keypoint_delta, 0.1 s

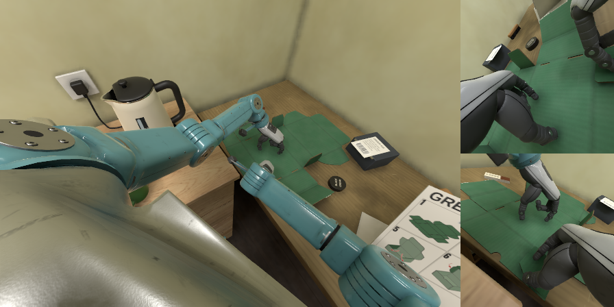R 87 591 341, -28 94 22, 78 8 62, 16, tips 15 24 125, 15 68 125, 7 44 74. L 165 601 469, 1 100 2, -96 0 29, 42, tips 16 -8 124, 15 -86 125, 6 -43 74. Base. Head 38 53. Camera 618, 0 80 60, 100 0 0

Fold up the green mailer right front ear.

R500495498499502492507503497t500500500i501501500m500500500 L499512497500500497492501500t502498500i501500501m500500500 B500500500 E500500
